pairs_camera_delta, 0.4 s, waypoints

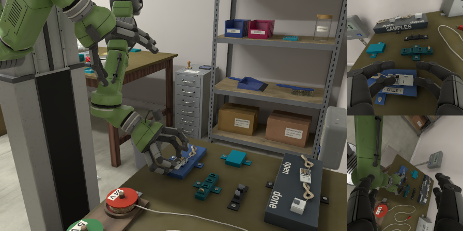R -112 -131 692, 51 56 65, 84 -50 -23, 126, tips 18 -74 147, 18 74 147, -18 74 147, -18 -74 147. L 21 120 758, 79 61 0, -39 51 -76, 38, tips 18 27 131, 18 -27 131, -18 -27 130, -18 27 130. Base. Camera 439, 0 -93 -38

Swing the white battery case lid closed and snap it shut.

R: position x=+0 y=+0 z=+0 | L: position x=+1 y=+5 z=+5 rotation rx=+2.8 ry=+0.3 rz=-0.7 thumb thumb_x=+0 thumb_y=-1 thumb_z=+0 index index_x=+0 index_y=+0 index_z=+0 middle middle_x=+0 middle_y=+0 middle_z=+0 ring ring_x=+0 ring_y=+0 ring_z=+0 | base forward=+0 left=+0 turn_left=+0.0
